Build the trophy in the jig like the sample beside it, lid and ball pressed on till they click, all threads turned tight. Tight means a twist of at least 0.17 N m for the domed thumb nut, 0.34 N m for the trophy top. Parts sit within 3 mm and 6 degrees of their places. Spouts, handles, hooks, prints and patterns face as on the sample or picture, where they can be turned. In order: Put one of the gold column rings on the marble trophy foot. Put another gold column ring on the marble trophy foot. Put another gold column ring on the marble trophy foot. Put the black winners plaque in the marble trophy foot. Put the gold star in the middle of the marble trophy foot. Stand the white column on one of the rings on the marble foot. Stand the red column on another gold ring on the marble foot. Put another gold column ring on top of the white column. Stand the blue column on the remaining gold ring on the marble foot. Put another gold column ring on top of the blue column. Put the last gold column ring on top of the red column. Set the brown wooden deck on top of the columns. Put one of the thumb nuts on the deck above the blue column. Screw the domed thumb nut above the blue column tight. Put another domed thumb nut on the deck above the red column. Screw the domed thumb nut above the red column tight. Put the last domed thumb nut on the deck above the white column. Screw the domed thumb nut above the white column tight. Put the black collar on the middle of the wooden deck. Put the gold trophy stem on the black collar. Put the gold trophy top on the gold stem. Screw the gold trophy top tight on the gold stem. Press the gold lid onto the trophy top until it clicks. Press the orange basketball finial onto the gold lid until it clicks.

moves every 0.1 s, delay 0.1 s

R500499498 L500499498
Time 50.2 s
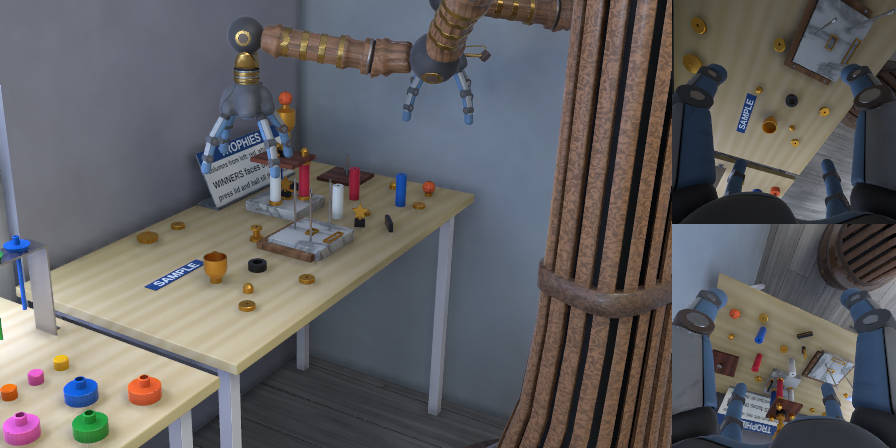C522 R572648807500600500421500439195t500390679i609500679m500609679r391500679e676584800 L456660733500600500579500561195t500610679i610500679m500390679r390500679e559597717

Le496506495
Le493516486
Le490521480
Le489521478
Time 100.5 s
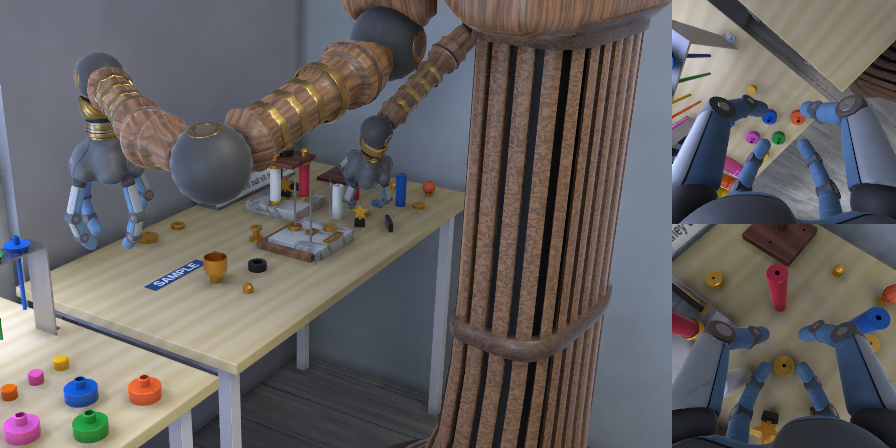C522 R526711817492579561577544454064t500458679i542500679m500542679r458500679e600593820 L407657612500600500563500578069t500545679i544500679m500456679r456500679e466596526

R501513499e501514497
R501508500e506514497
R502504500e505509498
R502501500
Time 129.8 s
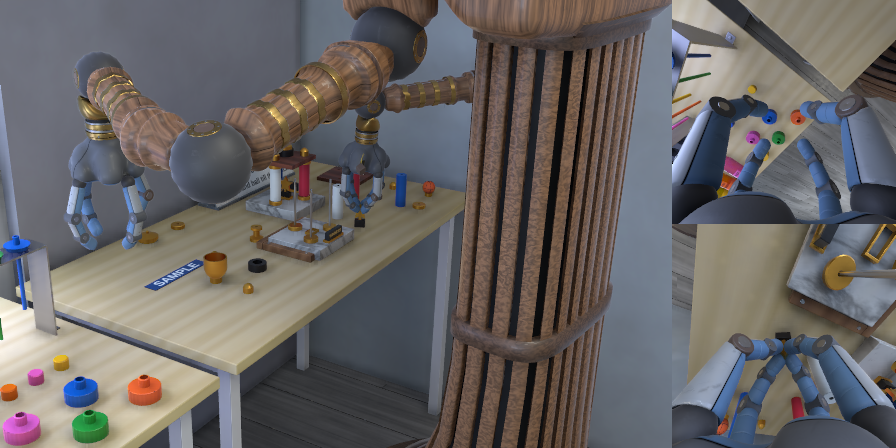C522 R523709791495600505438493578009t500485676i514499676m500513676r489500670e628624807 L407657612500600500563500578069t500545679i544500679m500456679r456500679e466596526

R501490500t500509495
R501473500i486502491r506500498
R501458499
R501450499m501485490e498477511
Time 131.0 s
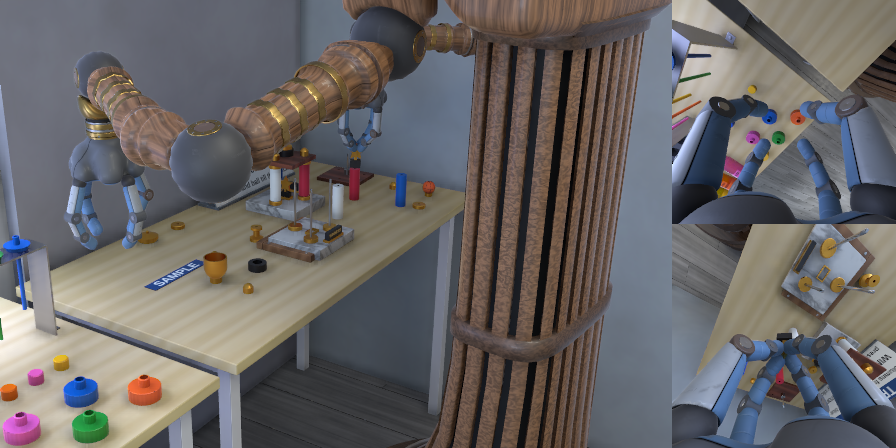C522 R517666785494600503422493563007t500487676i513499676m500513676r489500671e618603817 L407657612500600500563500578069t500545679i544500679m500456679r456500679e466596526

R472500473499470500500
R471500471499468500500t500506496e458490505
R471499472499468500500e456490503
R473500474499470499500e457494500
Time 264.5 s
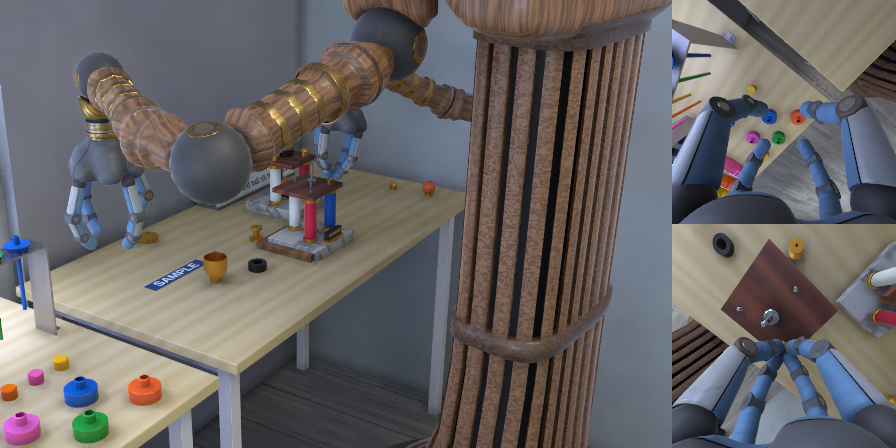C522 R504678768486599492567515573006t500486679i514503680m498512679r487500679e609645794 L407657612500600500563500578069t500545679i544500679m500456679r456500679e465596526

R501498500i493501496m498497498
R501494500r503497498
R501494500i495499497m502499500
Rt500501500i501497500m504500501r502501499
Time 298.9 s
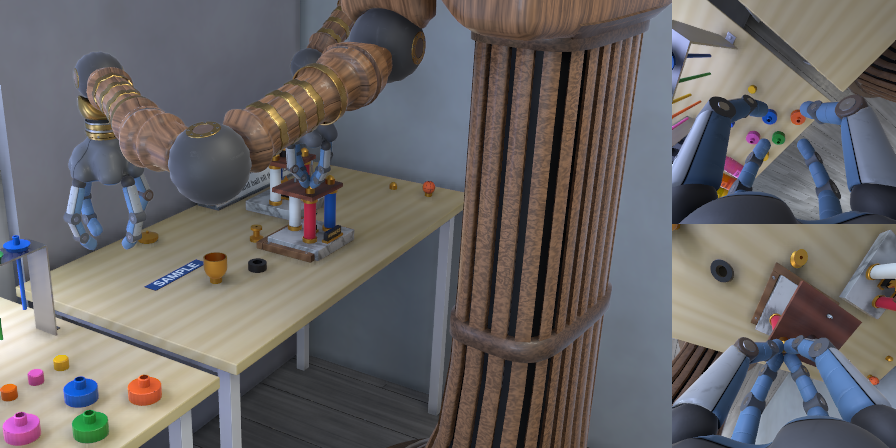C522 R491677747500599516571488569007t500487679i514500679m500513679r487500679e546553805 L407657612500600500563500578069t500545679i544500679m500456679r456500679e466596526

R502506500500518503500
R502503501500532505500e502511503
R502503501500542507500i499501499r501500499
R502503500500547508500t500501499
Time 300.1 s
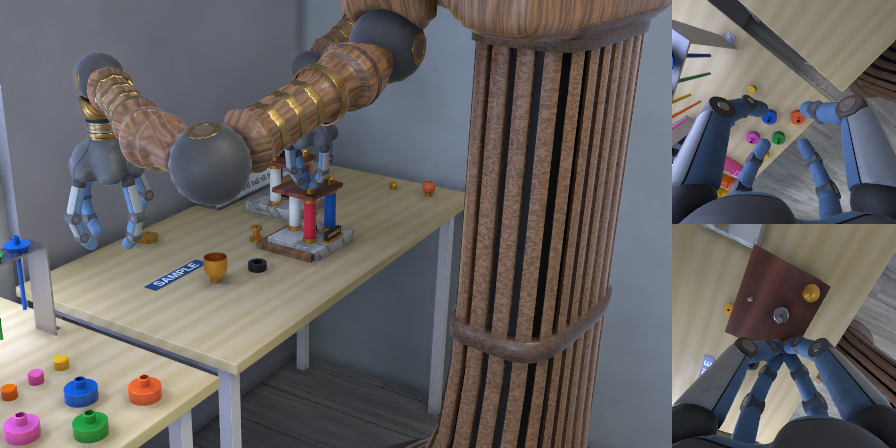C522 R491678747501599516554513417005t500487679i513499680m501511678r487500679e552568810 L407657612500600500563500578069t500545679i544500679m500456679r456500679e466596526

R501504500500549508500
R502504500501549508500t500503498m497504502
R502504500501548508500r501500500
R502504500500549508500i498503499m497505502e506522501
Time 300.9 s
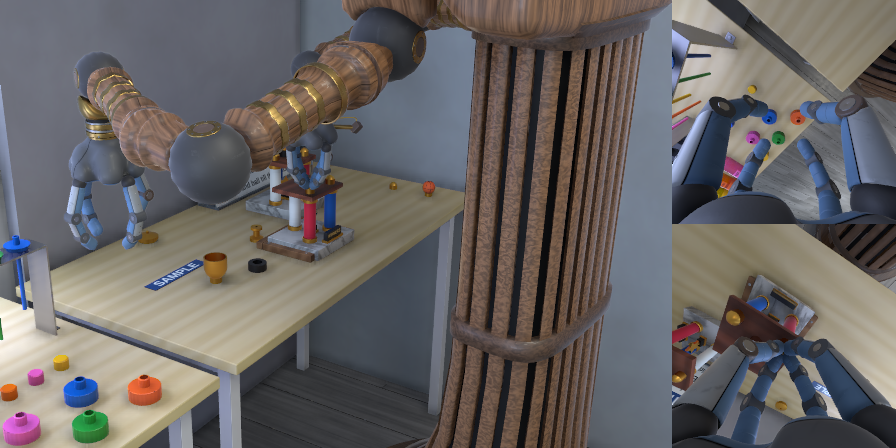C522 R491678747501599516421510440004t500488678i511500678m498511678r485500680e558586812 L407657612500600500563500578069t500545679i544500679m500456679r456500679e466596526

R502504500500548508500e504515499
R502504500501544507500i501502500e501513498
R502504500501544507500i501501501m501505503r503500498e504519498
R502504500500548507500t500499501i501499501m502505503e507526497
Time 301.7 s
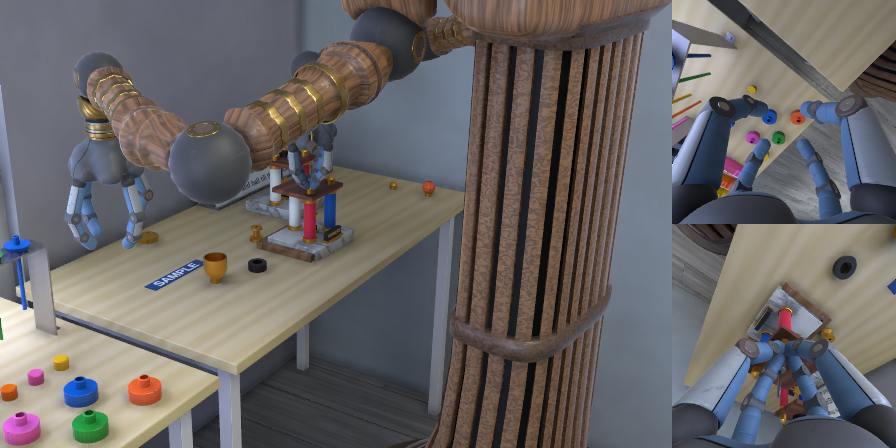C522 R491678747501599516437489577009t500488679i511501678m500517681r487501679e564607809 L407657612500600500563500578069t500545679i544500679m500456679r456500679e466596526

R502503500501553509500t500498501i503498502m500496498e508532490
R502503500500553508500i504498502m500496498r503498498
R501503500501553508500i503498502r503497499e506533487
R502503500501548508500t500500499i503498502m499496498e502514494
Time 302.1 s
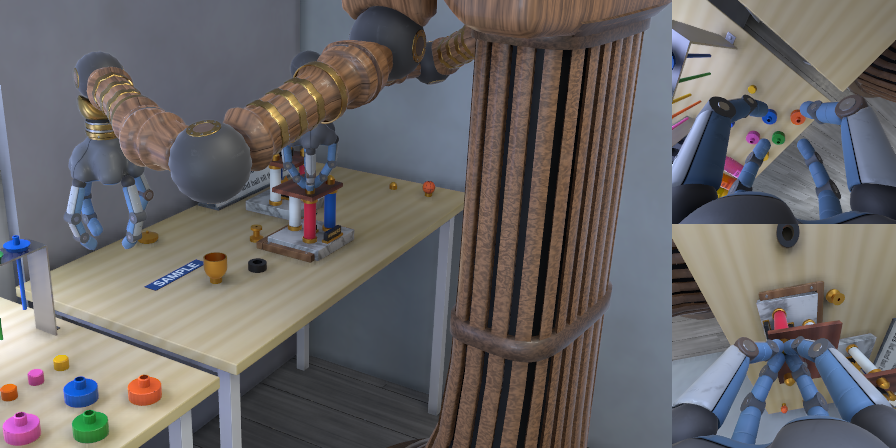C522 R491678747501599515512485598008t500486679i513500679m501515680r488501678e568621804 L407657612500600500563500578069t500545679i544500679m500456679r456500679e466596526

R502503500501540507500m498496497e501505498
R501503500500525504500t500501499i502499501
Rm498497498r501497500
Rt500501500i501500500m499499500r500497500
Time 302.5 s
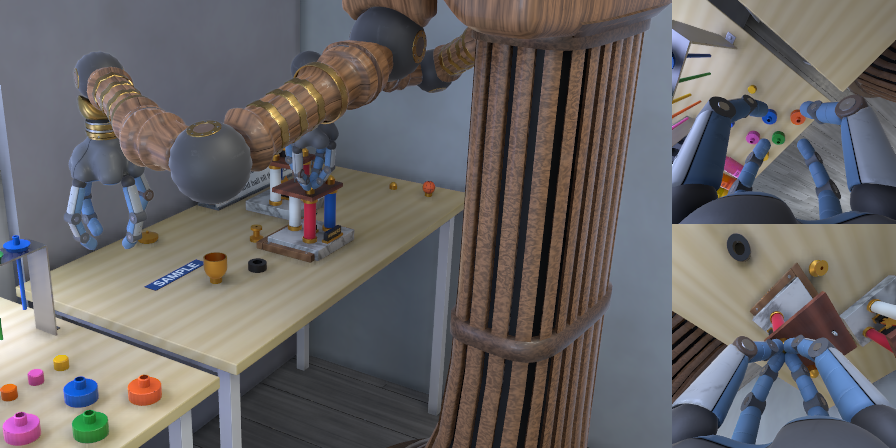C522 R491678747501599515549486586007t500486679i514499680m501513679r489501678e568622804 L407657612500600500563500578069t500545679i544500679m500456679r456500679e466596526

hold
Rm499499500
R501499500r499496501
R501495500i500501500
R501495500500489499500r499498501e496489504
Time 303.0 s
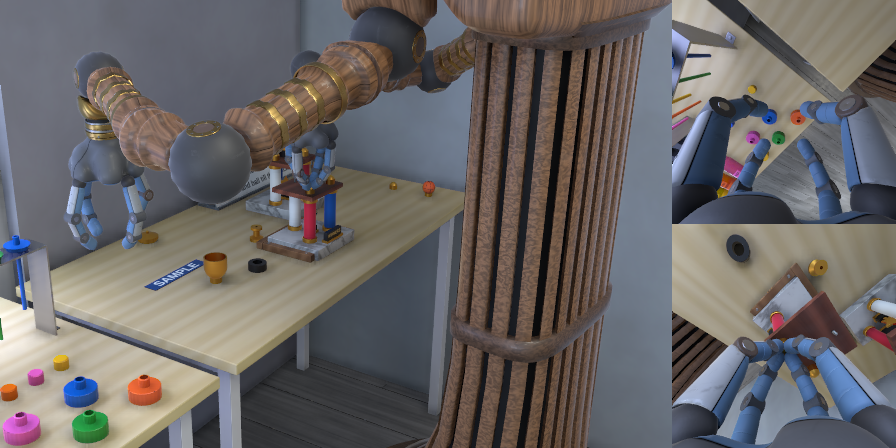C522 R491677747501599515548486586007t500486679i514499679m500513679r488499679e568622804 L407657612500600500563500578069t500545679i544500679m500456679r456500679e466596526

R502497500500473496500i499501500r499501500e494480508
R502498500500461494500
R501499500499453493500e493471510
R501499500499450492500
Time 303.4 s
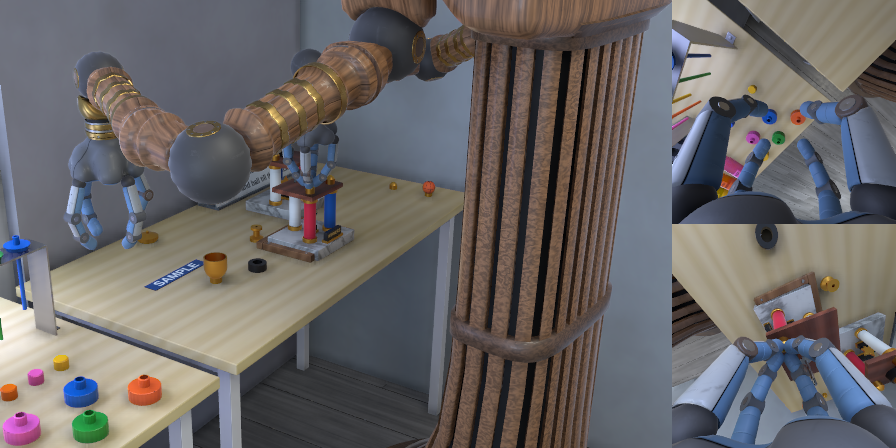C522 R491677746501599516505484599007t500486679i514500679m500513679r487500679e566616807 L407657612500600500563500578069t500545679i544500679m500456679r456500679e466596526

R502500501499450492500e492469508
R501500501499450492500
R501499500499450492500
R501499500499451492500e492474504
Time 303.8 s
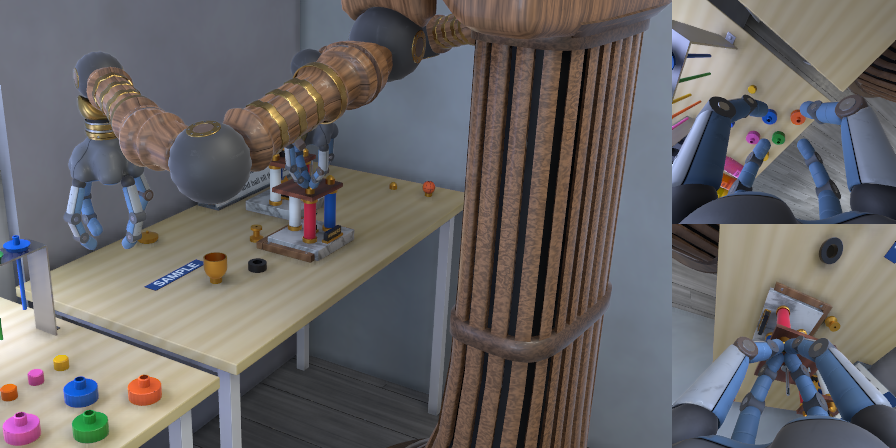C522 R491677747501599516434488574007t500486679i514500679m500513679r487500679e563602810 L407657612500600500563500578069t500545679i544500679m500456679r456500679e466596526

R502499500499451492500
R502499500499451492500e492474502
R502499500499450492500
R501499501500450492500
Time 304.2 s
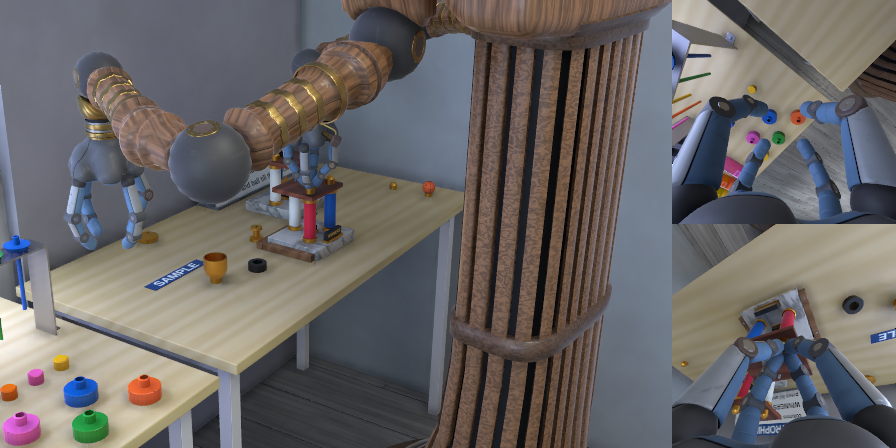C522 R491676747501599516400500509007t500486679i514500679m500513679r487500679e560591812 L407657612500600500563500578069t500545679i544500679m500456679r456500679e466596526

R501500500499452492500e492478500
R501500500499453492500
R501499500499453493500
R502499500499452493500e494482498
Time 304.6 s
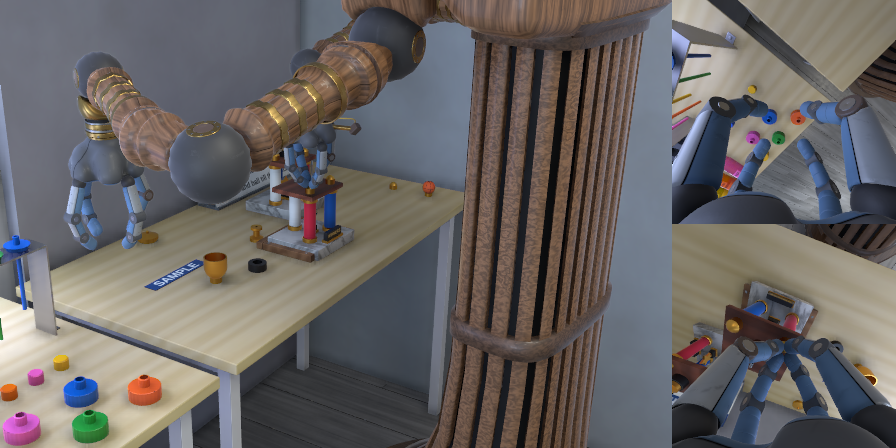C522 R491677747501599516427511433007t500486679i514500679m500513679r487500679e556580812 L407657612500600500563500578069t500545679i544500679m500456679r456500679e466596526

R502499501500452493500
R501499500500453493500e492482497
R501500500499453492500
R501499500499453492500e492482496
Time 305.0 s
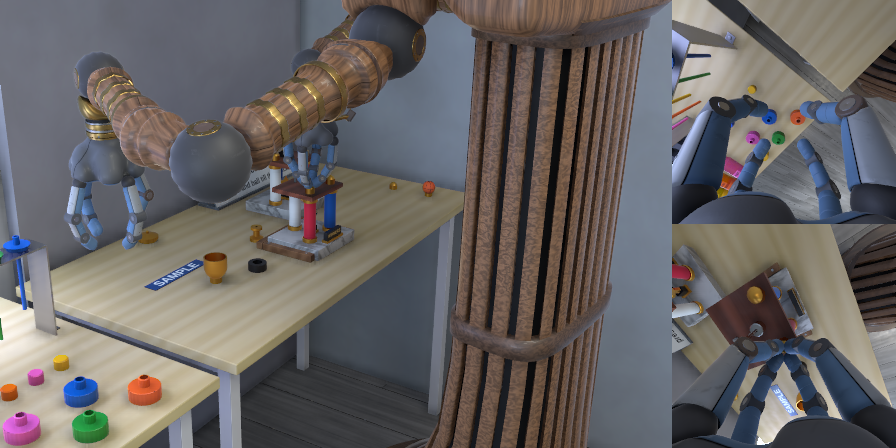C522 R491677747501599516491516402007t500486679i514500679m500513679r487500679e554571811 L407657612500600500563500578069t500545679i544500679m500456679r456500679e466595526

R501499500499453493500
R502499500500452493500
R502500500500452493500
R501499500499453493500e494486495
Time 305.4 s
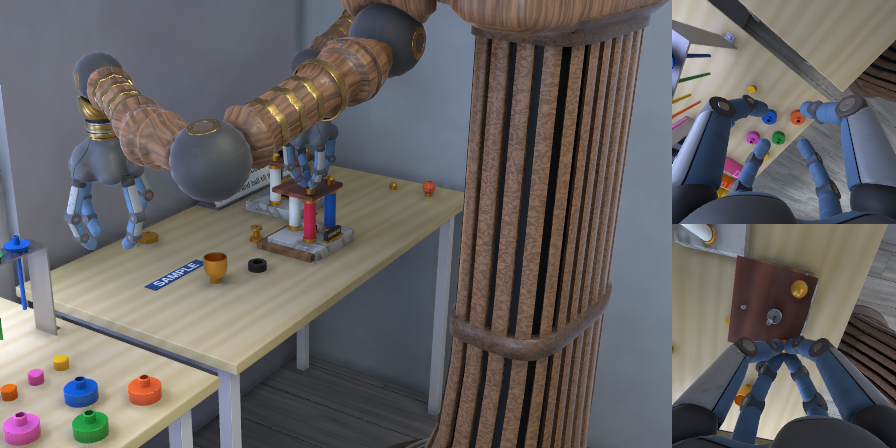C522 R491677747501599516553513416007t500486679i514500679m500513679r487500679e552566810 L407657612500600500563500578069t500545679i544500679m500456679r456500679e466595526

R501499501499453492500
R502499500500453492500e493486495
R502499500500453493500
R502500500499453493500e494488495
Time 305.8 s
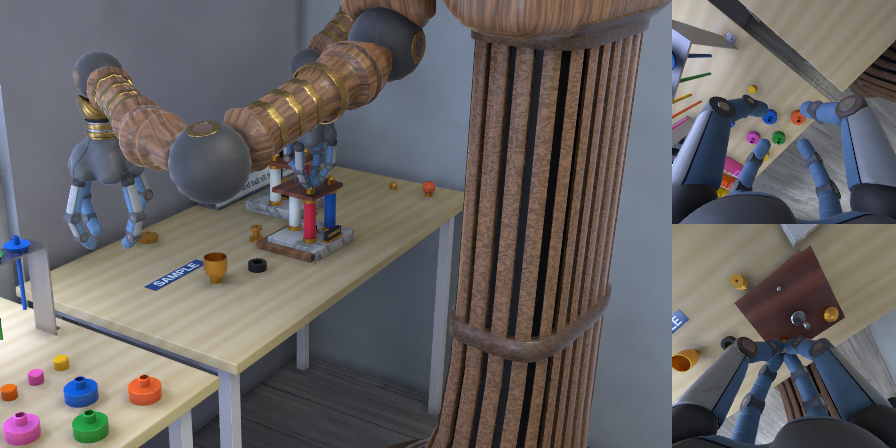C522 R491677747501599516598502480007t500486679i514500679m500513679r487500679e549558807 L407657612500600500563500578069t500545679i544500679m500456679r456500679e466595526

R501500500499453492500
R501499501499452493500
R501499500499455493500e495489495
R502499500500460494500
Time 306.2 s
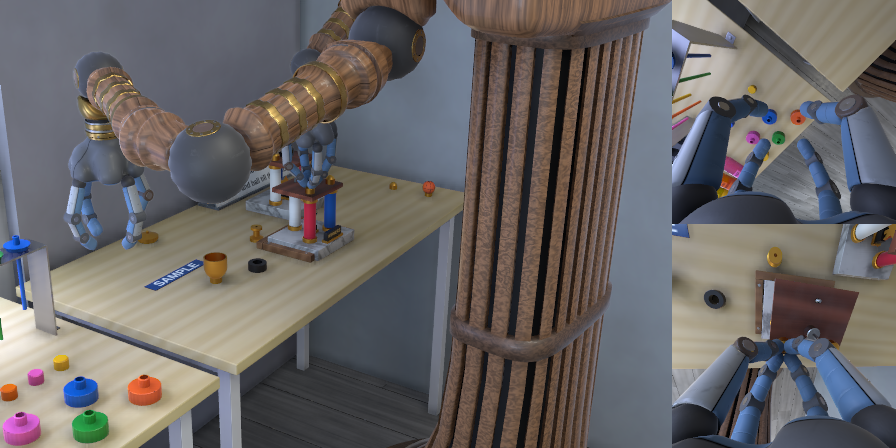C522 R491677747501599515591493542007t500486679i514500679m500513679r487500679e547555806 L407657612500600500563500578069t500545679i544500679m500456679r456500679e466595526

R501502500500472496500
R502507500500487498500
R502508500500505501500
R501504500500523504500i499500499e500509502
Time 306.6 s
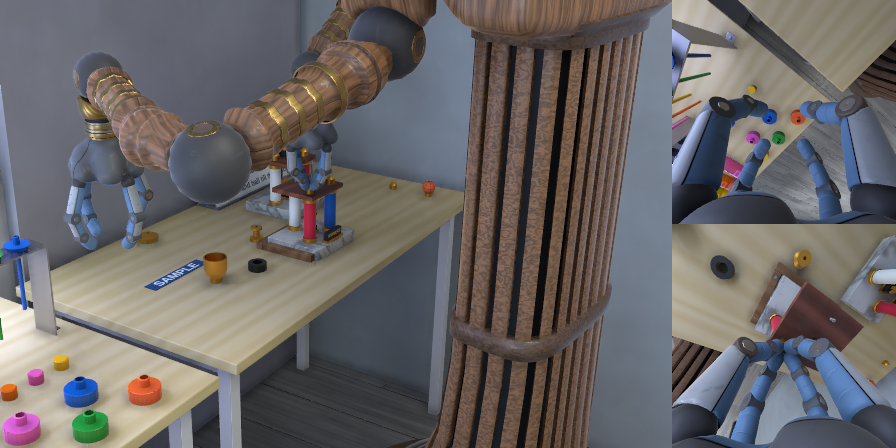C522 R491678747501599516574489566007t500486679i513500679m500513679r487500679e546553805 L407657612500600500563500578069t500545679i544500679m500456679r456500679e466595526

R501504500500536506500t500501500e502512503
R501504500500544507500e504515505
R502504500500547508500r501500500e504516505
R502504501500548508500e505516506
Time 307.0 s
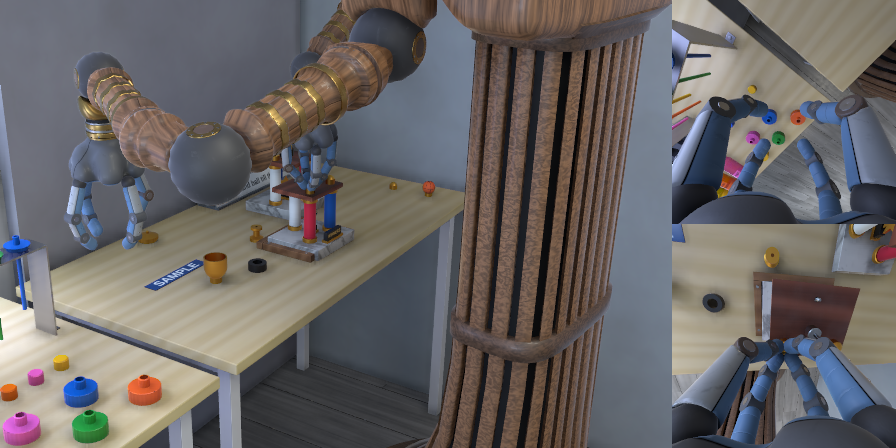C522 R491678747501599516599497512007t500486680i514499679m501513678r487500679e547557806 L407657612500600500563500578069t500545679i544500679m500456679r456500679e466596526

R502504500500549508500t500502499i498502499r501501500e505519505
R502504500500549508500i497502499e505518505
R502504500500549508500t500503498m498501501
R502504500500549508500i497503499m497501502
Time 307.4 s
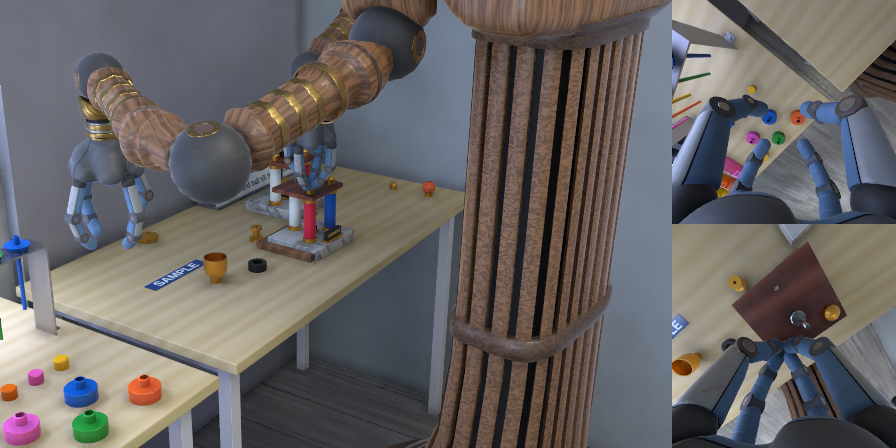C522 R491678747501599515582508444006t500486680i514498679m501511678r487500679e550563809 L407657612500600500563500578069t500545679i544500679m500456679r456500679e466595526

R502504500501548508500m497502502e504519503
R502504500501548508500t500503498i497504499e503517502
R502504501501549508500t500504498m497504503
R502504501500549508500i497504499
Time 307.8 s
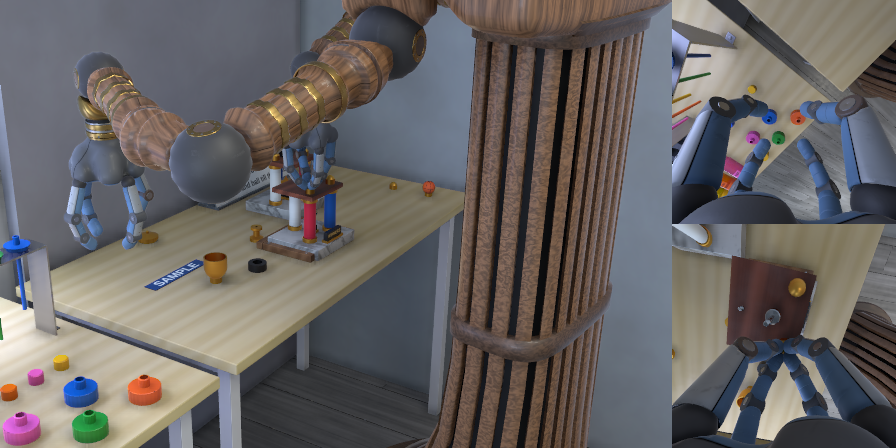C522 R491678747501599516523515404004t500486679i513499679m500511678r486500679e553570810 L407657612500600500563500578069t500545679i544500679m500456679r456500679e466595526

R502504501500548508500r501500499e506523502
R502504500501549508500m498505503e504522501
R502504500501550508500i498504499e503521500
R501505500501550508500t500503499i499502499m498506503
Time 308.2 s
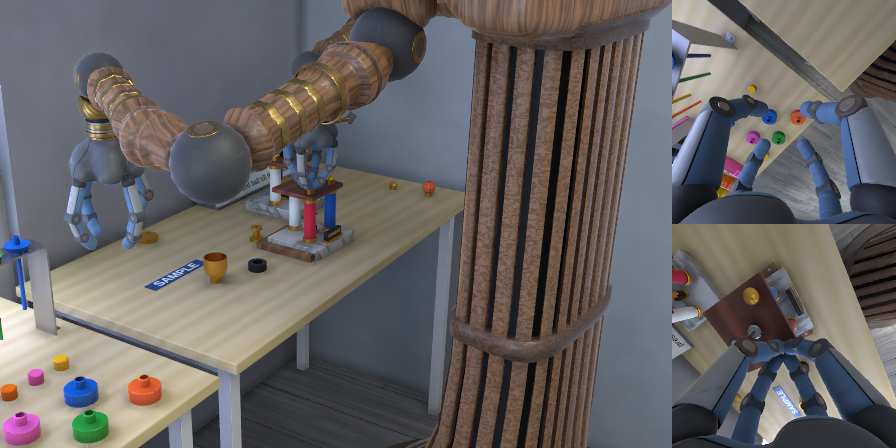C522 R491678747501599516452514413004t500487679i512500679m499511678r486500679e556579811 L407657612500600500563500578069t500545679i544500679m500456679r456500679e466596526

R502505500500550508500m499506503
R502504501500551508500i500501500m499507503e508527500
R502504501501551508500m500507503e506525499
R502504500501551508500i500499500e505526497
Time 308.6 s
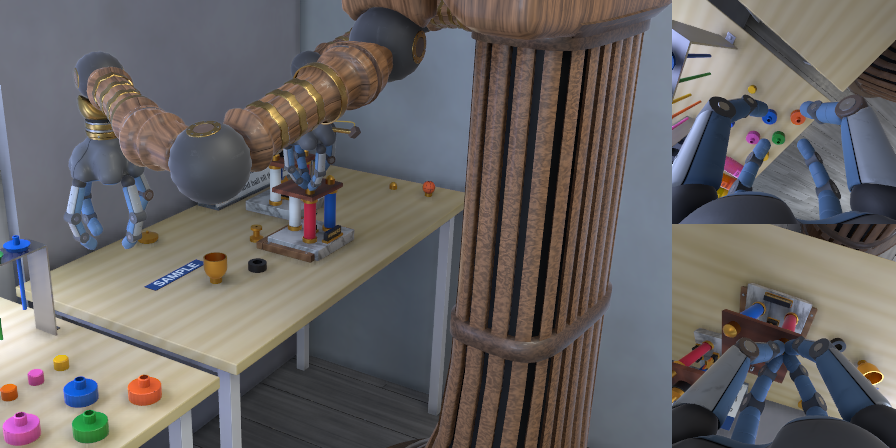C522 R491678747501599516405505470003t500489678i513501679m499512678r485500679e559589812 L407657612500600500563500578069t500545679i544500679m500456679r456500679e466596526

R502504500501551508500m500506503e506528497
R501504500500551508500t500500499m501505503e507529496
R501503500500551508500t500499500e507529495
R502503500501551508500m501498499r503498499
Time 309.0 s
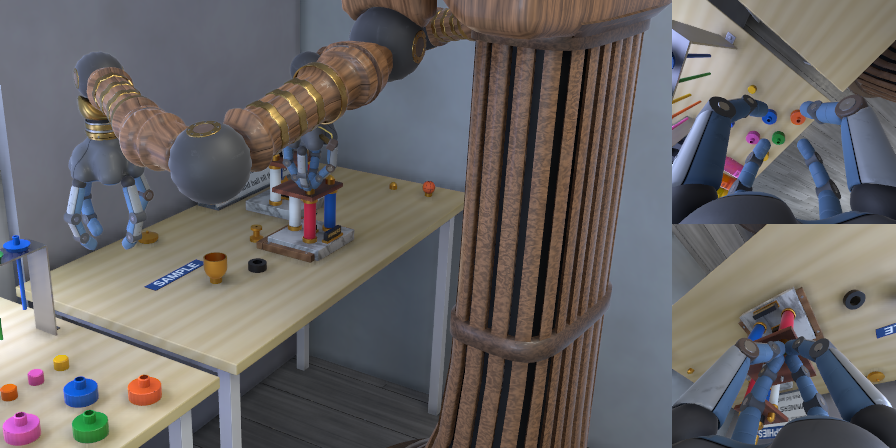C522 R491678747501599515410494544009t500489677i513501679m499518682r486501679e562600811 L407657612500600500563500578069t500545679i544500679m500456679r456500679e466595526

R502503499501550509500t500499501i500498500m501496497e507531493
R502503500501551509500t500498501m501495497
R502503500500553509500t500497502e508532490
R502503500500553509500m500496498r503497499
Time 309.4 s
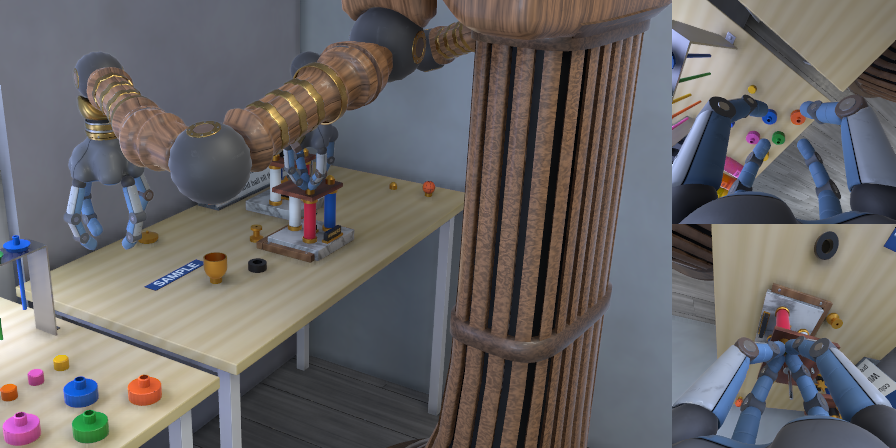C522 R491678747501599516467486593006t500489677i514501679m500515680r487502679e566613808 L407657612500600500563500578069t500545679i544500679m500456679r456500679e466596526

R502503499501553509500i498498500e507534486
R501503499501549508500t500497502m499496499r502496500e502521490
R501503499501543507500r502495500e500508496
R501503500500530505500
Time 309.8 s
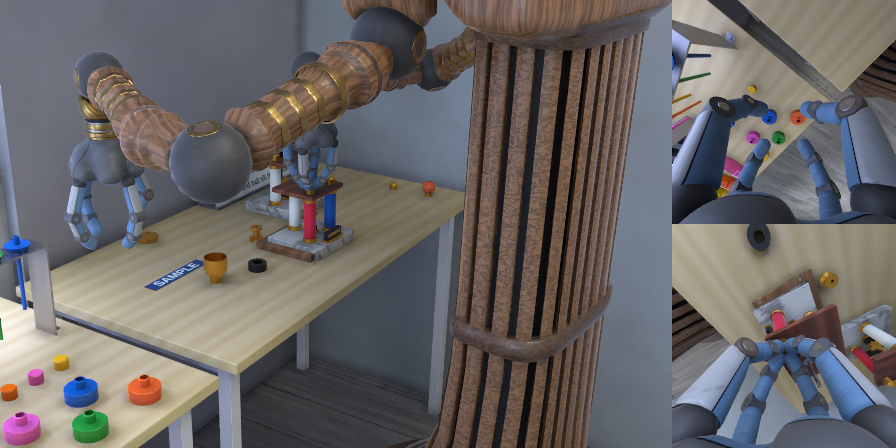C522 R491678747501599516531485594007t500487679i514499680m501514679r487502679e568621804 L407657612500600500563500578069t500545679i544500679m500456679r456500679e466596526

R501504500500514503500i497500498r502495499
Ri497500498m498497498
Ri497501498
Ri496501498m497497499r502496499
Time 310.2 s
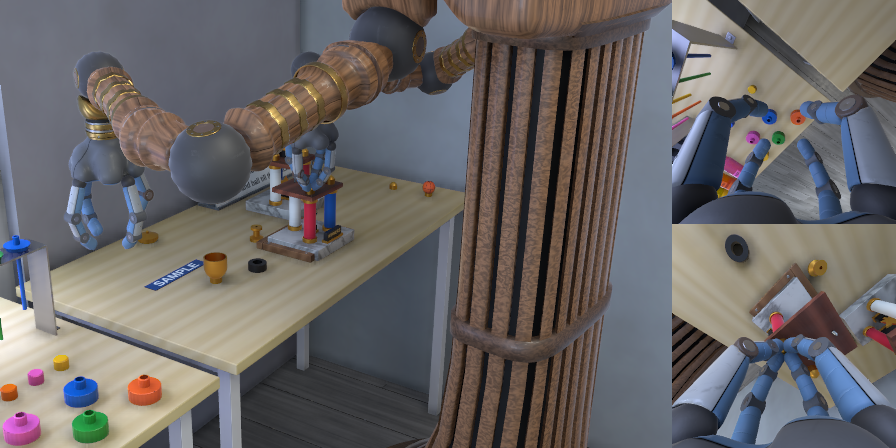C522 R491678747501599516548486586007t500486680i514498679m501513679r487500679e569623803 L407657612500600500563500578069t500545679i544500679m500456679r456500679e466596526

R501500499m497497499
R501496499t500501500i496502498e497496501
R501494500499493499500i496502498e496490504
R502496500499479496500t500502499i498501499m498497498r501500499e496484507
R502498500500465494500i500501500m501500500r500502500e494477509
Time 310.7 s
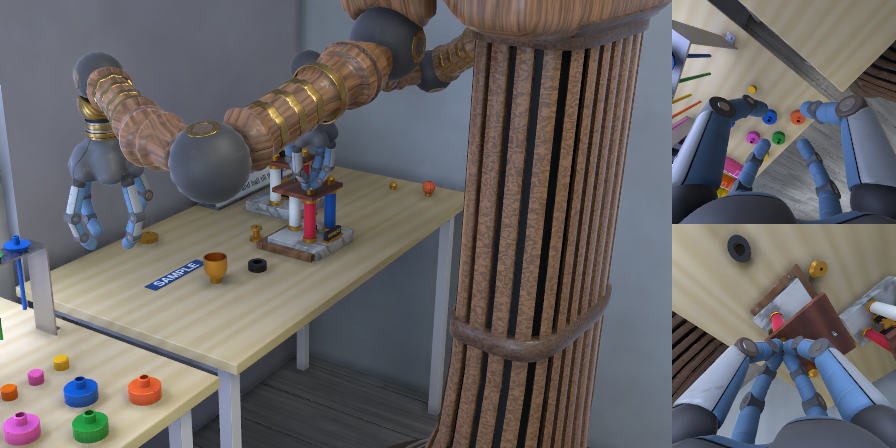C522 R491677747501599516540485590006t500486680i512500678m499512679r488498679e567619805 L407657612500600500563500578069t500545679i544500679m500456679r456500679e466596526

R501499500500454493500i501500500m501501500
R501499501499450492500t500501499e493470510
R501499501499450492500m501500500
R502499500499450492500e493471508
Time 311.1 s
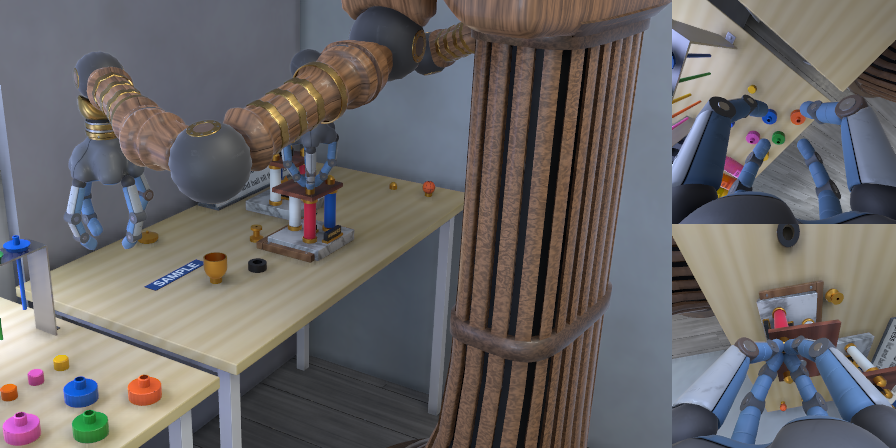C522 R491677747501599516472485595007t500486679i513500679m499513679r487499679e564607809 L407657612500600500563500578069t500545679i544500679m500456679r456500679e466595526

R502500500499451492500
R501499500499451492500e492473505
R501499500499450492500
R501499501499450492500e493474503
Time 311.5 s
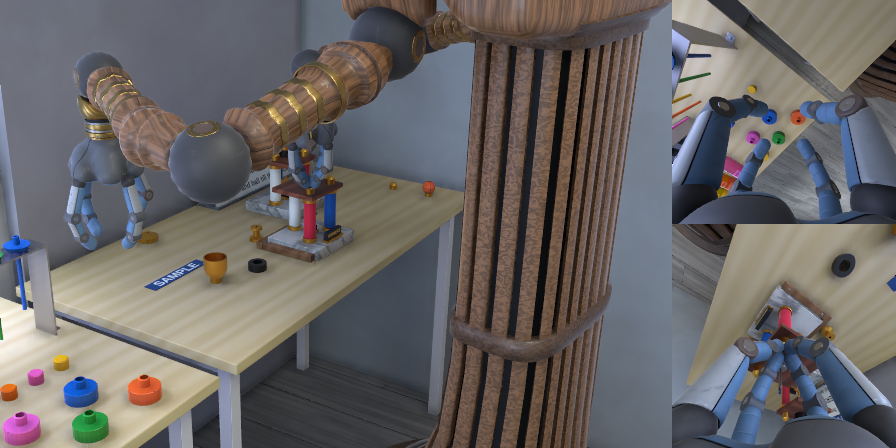C522 R491677747501599516419491557007t500486679i513500679m500513679r487500679e562598811 L407657612500600500563500578069t500545679i544500679m500456679r456500679e466596526

R502500501499451492500
R502499500499451492500e493478501
R501499500499451492500
R501499500499452492500e491477499
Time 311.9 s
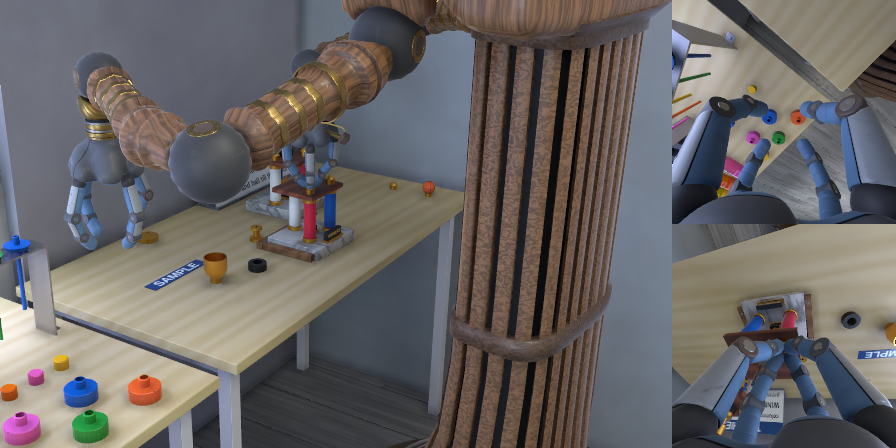C522 R491677747501599516401503486007t500486679i513500679m500513679r487500679e559587812 L407657612500600500563500578069t500545679i544500679m500456679r456500679e466596526

R501500500500453493500
R501499500500453493500
R502499500499453492500e493481498
R502499500499453492500
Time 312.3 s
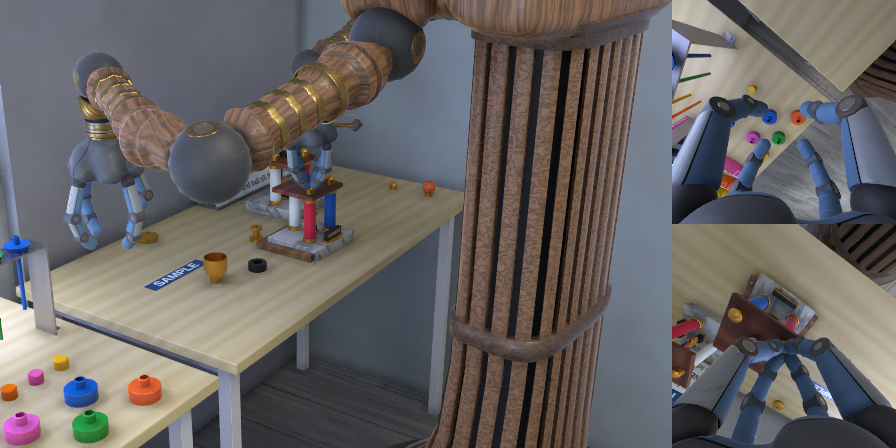C522 R491677747501599516444514419007t500486679i513500679m500513679r487500679e555576811 L407657612500600500563500578069t500545679i544500679m500456679r456500679e466596526

R501499501499453493500
R502500500499452493500e493483496
R501499500500452493500
R501499500500453493500
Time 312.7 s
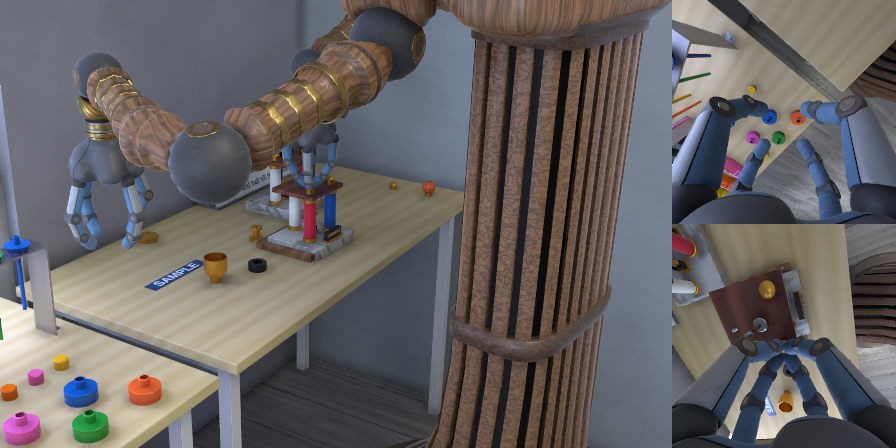C522 R491677747501599516513515402007t500486679i513500679m500513679r487500679e552568810 L407657612500600500563500578069t500545679i544500679m500456679r456500679e466596526

R502499500499453492500e494487496
R502499501499453492500
R501500501500453493500e493486495
R501500500500453493500
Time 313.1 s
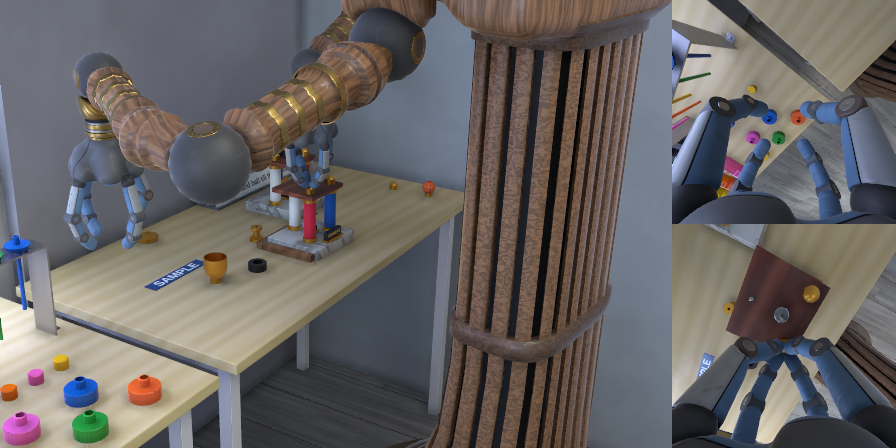C522 R491677747501599516570510429007t500486679i513500679m500513679r487500679e551564809 L407657612500600500563500578069t500545679i544500679m500456679r456500679e466596526

R502499499499452492500e493486495
R502499500499452492500
R501499501499453493500
R501500500499453493500e495489495
